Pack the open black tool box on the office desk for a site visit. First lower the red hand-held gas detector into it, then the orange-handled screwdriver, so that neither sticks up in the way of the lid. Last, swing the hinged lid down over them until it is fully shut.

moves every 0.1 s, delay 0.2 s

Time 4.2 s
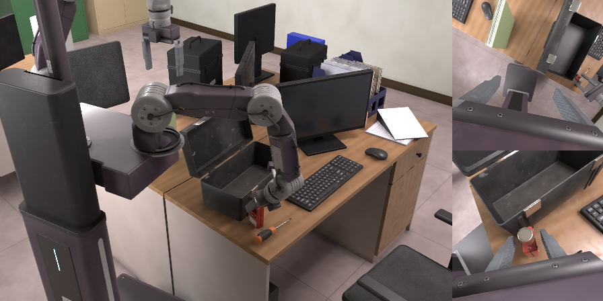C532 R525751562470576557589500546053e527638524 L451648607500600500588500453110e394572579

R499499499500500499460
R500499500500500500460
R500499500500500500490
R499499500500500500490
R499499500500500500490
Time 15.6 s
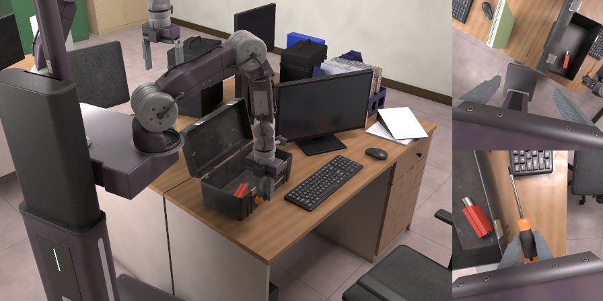C532 R532739564503600506585500447028e515611552 L451649607500600500588500453110e394572579

R501484548501481499500
R500488548500481498500
R500491549500481498500
R500496549499481497500
R500501549499481496500
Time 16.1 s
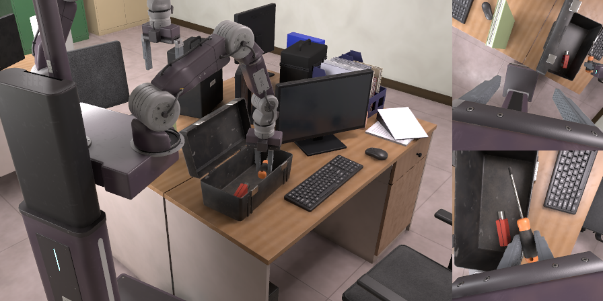C532 R533731589503600508598499479028e506607563 L451649607500600500588500453110e394572579

R501509547497482495500
R501516542496484494500
R500519530497489495500
R499516517498493496500
R500509507
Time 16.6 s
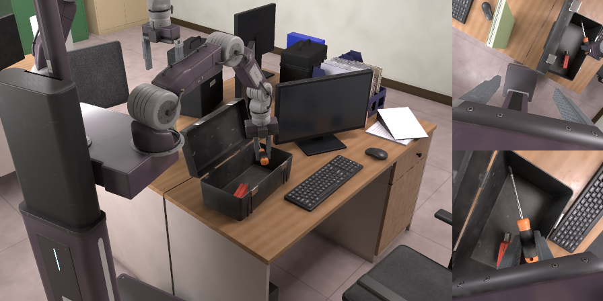C532 R533735613508600503599492511028e500619577 L451649607500600500588500453110e394572579

R499502501500499499500
hold
hold
R500508500
R500518500
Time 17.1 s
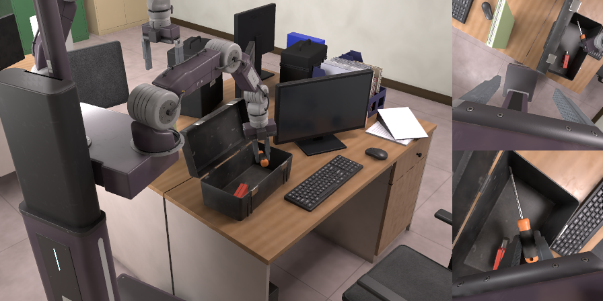C532 R533739616511599502598489516028e498625580 L451648607500600500588500453110e394572579

R499532500
R499541500
R499542499
R499537499
R499529500
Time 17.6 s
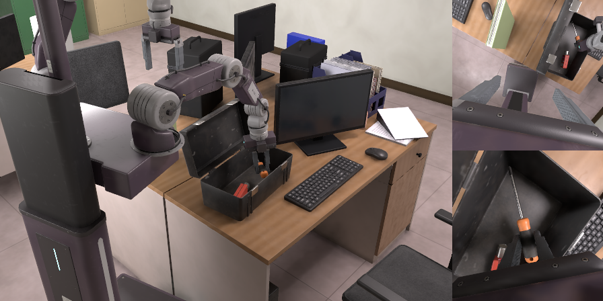C532 R533754616510599501598490516028e499637581 L451649607500600500588500453110e394572579

R499521500
R499513500
R499507500
R500502500
R499500499500500500516
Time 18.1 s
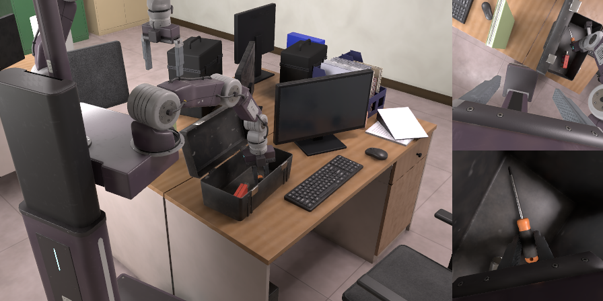C532 R533767616511599501598489516028e498653580 L451649607500600500588500453110e394572579

hold
hold
hold
hold
hold
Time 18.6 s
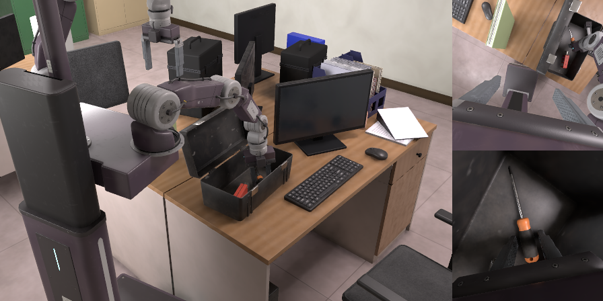C532 R533767616511599501598489516044e498654580 L451649607500600500588500453110e394572579

R499494500 L496502503499498500500
R499486500 L491506508499496501500
R497472500 L483514517498493503500
R495460500 L475521525496489505500
R489452500500503501500 L470526530495486506500
R484448500500506502500 L467528533495485507500
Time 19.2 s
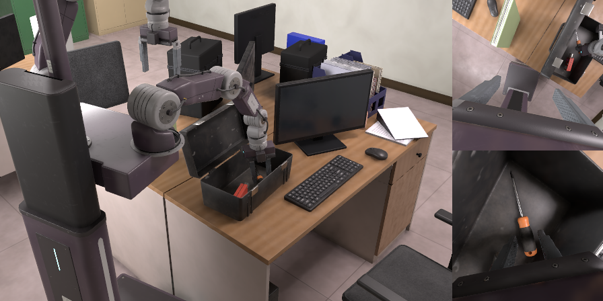C532 R533759616511599502598489516044e499647581 L446653613497600497592502460110e394572581

R480447500500508504500 L466528534495485507500
R478448501500510505520 L466528534495484507500
R477449501501512505500 L467528533495484507500
R476449500501512505500 L469527531496486507500
R474449501500512505500 L475521525497489505500
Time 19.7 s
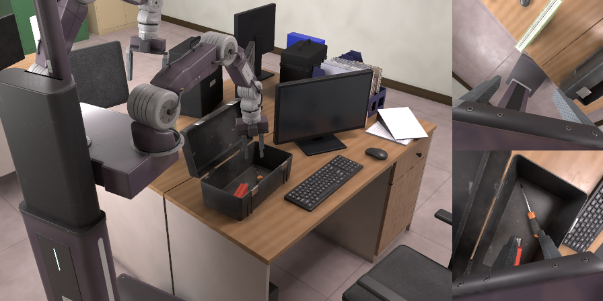C532 R524733617506600502600494502044e495620581 L429668630488598483599510487110e397578595

R474449501500512505500 L483514517498492504500
R473450501501512505500 L491507508
R472450501501512505500
R472451501501512505500
R471452502501512505500
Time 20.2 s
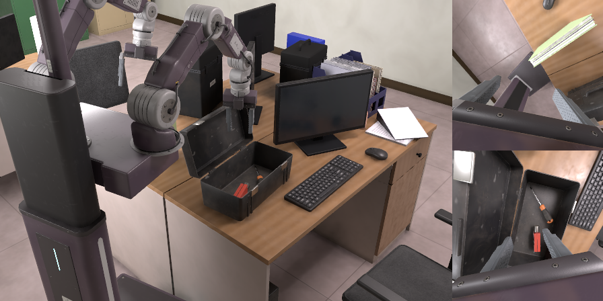C532 R511707617500600504598501481064e486598574 L420677640484596476599517501110e398585608

R469453503500512506500
R466455503500512506500
R462461504501512505500
R460472504501512505500
R462495505501512505500
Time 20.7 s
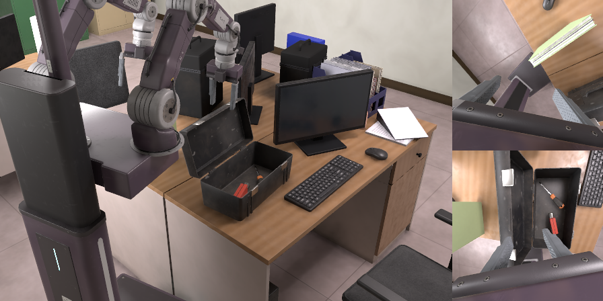C532 R495683618493600506591509460064e476584565 L420677640484596476599517501110e398585608

R468516505501511505500
R480524504500509505500
R491521502500506503500
R497512500501503501500
R498503499
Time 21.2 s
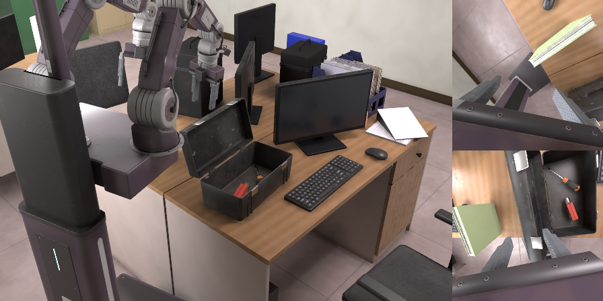C532 R480685621487599509581516444064e470582565 L420677640484596476599517501110e398585608

hold
hold
hold
hold
R500500499
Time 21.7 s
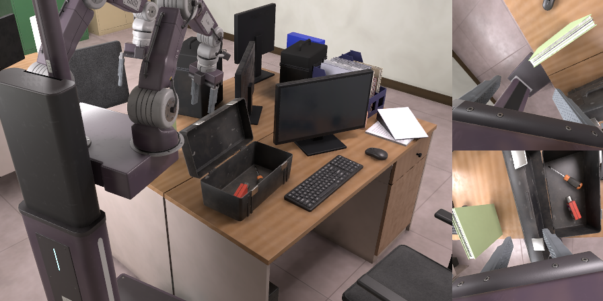C532 R479687621487599510580517442064e470582566 L420677640484596476599517501110e398585607

hold
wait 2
R499506500
R498515501
R496525502
R495530502
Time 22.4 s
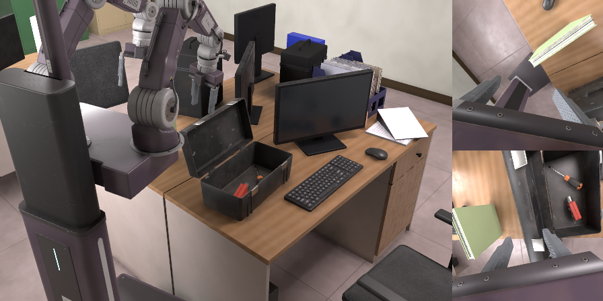C532 R479688621487599510580517442064e470583566 L420677640484596476599517501110e398585607

R496530502
R496525502
R497517501
R498510500
R499504499
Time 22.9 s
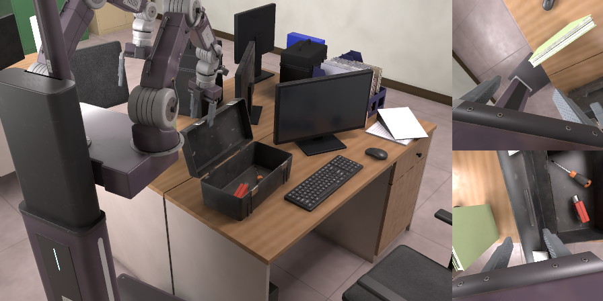C532 R477703622486599510580517443064e472590574 L420677640484596476599517501110e398585607

hold
hold
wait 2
R502498497500500501487
R506496495501500502489
R514493489503500504500
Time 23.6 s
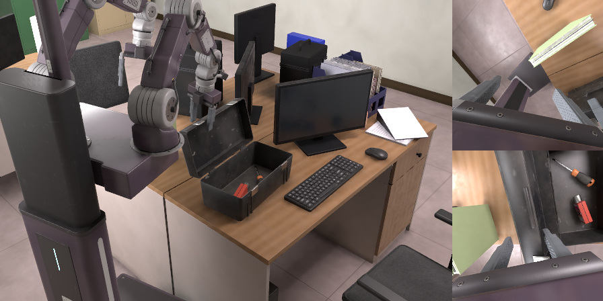C532 R477706623487599510580517442064e472591575 L420677640484596476599517501110e398585607

R522490483504500506503
R531490476505500508500
R537493471506500509503
R541499468507501509500
R542506468507501509504
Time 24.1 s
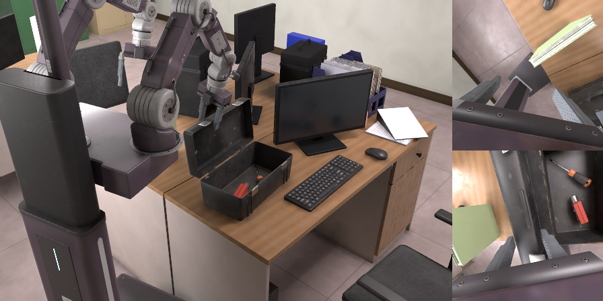C532 R486702616477596515578528444054e480589569 L419677640484596476599517501110e398585608

R540515470507500509500
R537522472507500509506
R534528475508500510500
R530532477508500510505
R525536480508500510500
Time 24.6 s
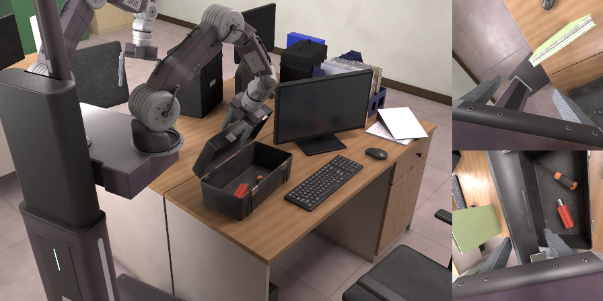C532 R507706601460587528570549449068e502597558 L420677640484596476599517501110e398585608

R519538484507500509503
R513535489506501508500
R508529493505501507500
R505520495504500505500
R504512495503500503500
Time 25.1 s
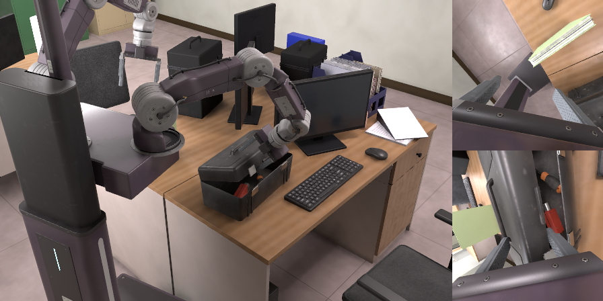C532 R520725592444573540559568457077e520625550 L420677639484596476599517501110e398585607

R506503494503501503500
R509497492503501503500
R511492491502500502500
R510490491
R507491494500500500500
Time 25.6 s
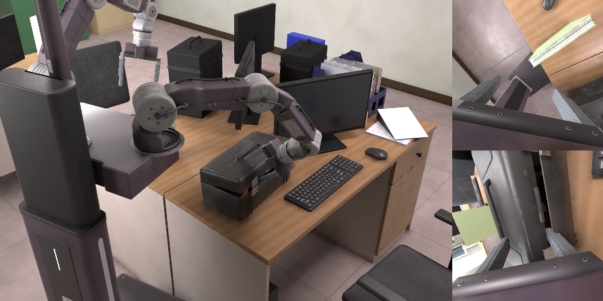C532 R524731589439565545553576462076e524640545 L420677640484596476599517501110e398585607

R505493496
R503494497498500498500
R502492498496500495500
R499487500494500492500
R497484502492500489460
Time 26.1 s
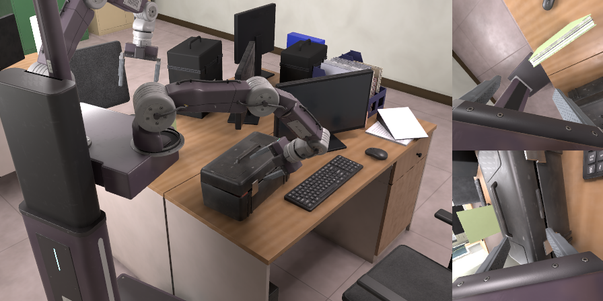C532 R528727586439565544553576462076e524640543 L420677639484596476599517501110e398585608

R492488504491500487460
R489496506490499487460
R490505505491499489460
R494512503493500491500
R497514501496500494500
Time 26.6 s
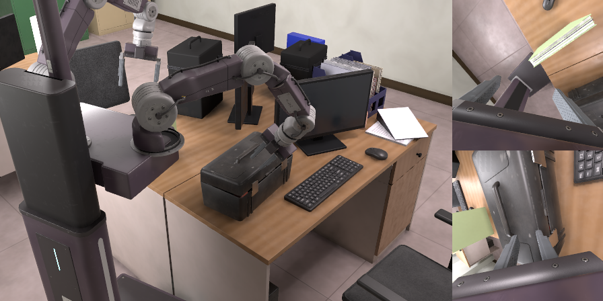C532 R526723587453582534566558452036e519618549 L420677639484596476599517501110e398585608

R499514499
R499514499
R499515499
R498515500
R498514500499500500500
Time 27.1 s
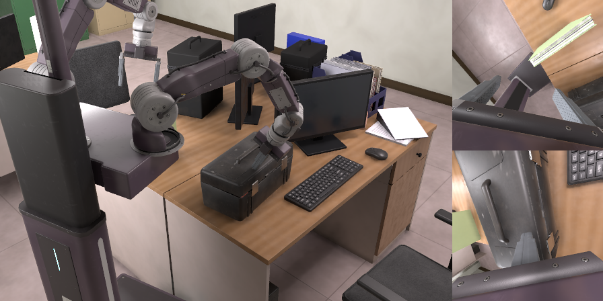C532 R525729588461588528571548449000e517618553 L420676639484596476599517501110e398585608

hold
hold
hold
R498508500
R498500500500500499500
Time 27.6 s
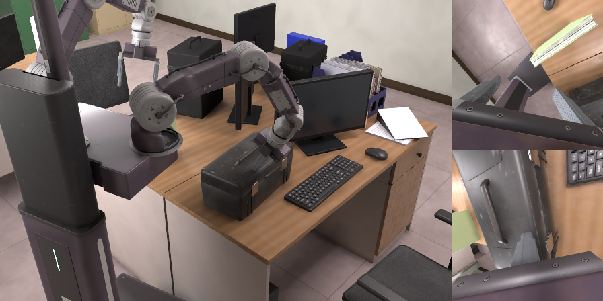C532 R525730588461588528571548449000e518619553 L419677639484596476599517501110e398585608

R500485499501501498500
R502469498501501497540
R505456497502502495540
R505454496502502494540
R504463496502501496540
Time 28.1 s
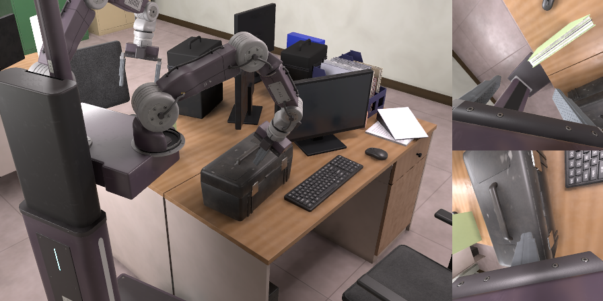C532 R526721588465589530572546448009e515612552 L420677640483596476598517501110e398585608

R503476497501501497540
R502488498501501499540
R500496499500500500530
hold
hold
